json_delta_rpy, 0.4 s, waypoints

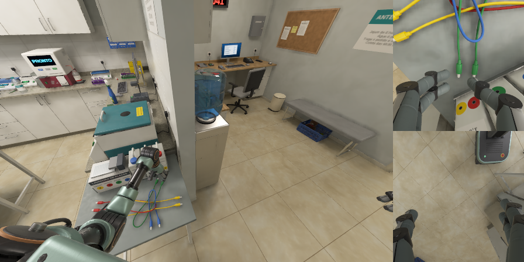R 395 -488 1302, 0 0 -100, 0 100 0, 126, tips 0 -75 146, 12 74 147, -12 74 147. L 499 356 911, 5 0 -100, -4 100 0, 27, tips 0 23 146, 12 -21 146, -12 -21 146. Base. Head 15 40. Camera 135 21 1655, 74 20 -64, 26 -97 0

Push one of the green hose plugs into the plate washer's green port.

{"right": {"position": {"x": 0.7, "y": 0.2, "z": -0.2}, "rotation": {"roll": 0.0, "pitch": -0.1, "yaw": 0.0}}, "left": {"position": {"x": -0.1, "y": 0.2, "z": -19.3}, "grip": 0.13, "thumb": {"thumb_x": 0.0, "thumb_y": -5.5, "thumb_z": -1.5}, "index": {"index_x": 0.0, "index_y": 3.0, "index_z": -0.5}, "middle": {"middle_x": 0.0, "middle_y": 3.0, "middle_z": -0.5}}, "base": {"forward": -0.1, "left": -0.2, "turn_left": 0.0}, "head": {"pan": -0.7, "tilt": 0.2}}
